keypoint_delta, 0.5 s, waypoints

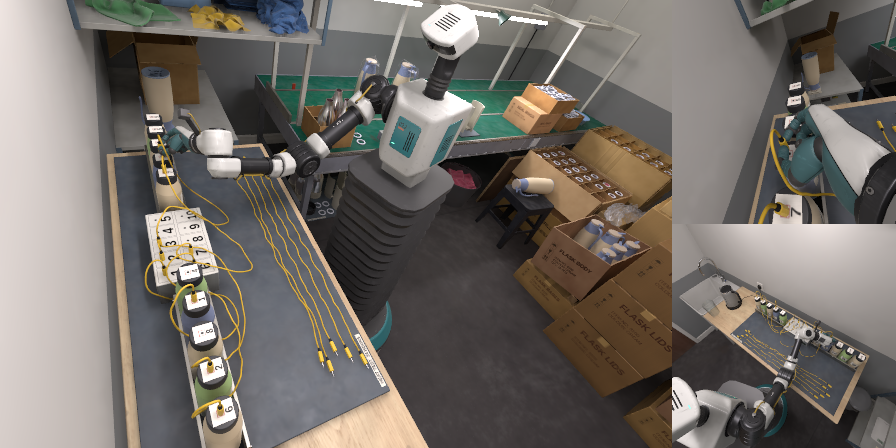R -397 642 872, -79 58 -20, -25 0 97, 1, tips 17 36 106, 18 59 107, 6 45 63, -10 43 56, -22 42 51. Base. Camera 870, 15 68 71, 98 -21 0

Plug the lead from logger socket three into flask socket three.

R500507500498500504500500495t501505498i501495497m500499500r499500500l501499501 B500500500
